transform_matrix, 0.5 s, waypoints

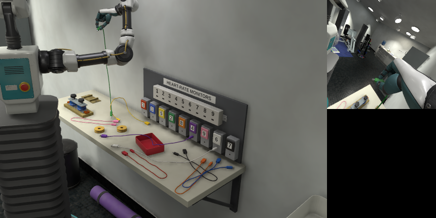R 312 -413 1440, 8 45 -89, 38 81 45, 0, tips 16 36 124, 16 56 125, 6 45 63, -10 43 56, -22 42 51. Base. Camera -1737 -343 1829, 89 -19 -41, -21 -98 1
matrix: -0.923 0.376 0.082 0.312 0.371 0.813 0.449 -0.413 0.102 0.445 -0.890 1.440; gripper: 0.000; thumb: 0.016 0.036 0.124; index: 0.016 0.056 0.125; middle: 0.006 0.045 0.063; ring: -0.010 0.043 0.056; little: -0.022 0.042 0.051
base: 0.000 0.000 0.000

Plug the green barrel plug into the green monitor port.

matrix: -0.932 0.332 0.144 0.296 0.357 0.779 0.515 -0.422 0.059 0.531 -0.845 1.474; thumb: 0.019 0.067 0.109; index: 0.022 0.028 0.110; little: -0.021 0.042 0.051
